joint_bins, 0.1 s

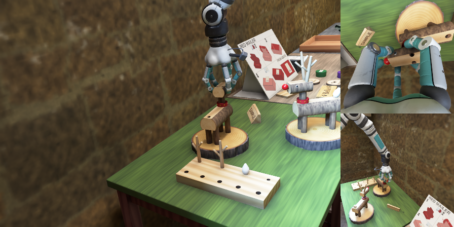R joints -9 42 103 -10 36 -8, 583 55 199, 0 -10 -99, 91 42 -4, 50, tips 0 -26 146, 39 -16 146, 24 36 146, -16 24 146, -41 -13 145. Torso joints 859. Base. Camera 32 999 544, 61 -70 -36, -78 -61 -13

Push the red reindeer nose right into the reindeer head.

128 128 128 129 127 126 56 128 128 128 129 129 128 128 128 128 128 128 128 128 128 128 128 128 128 128
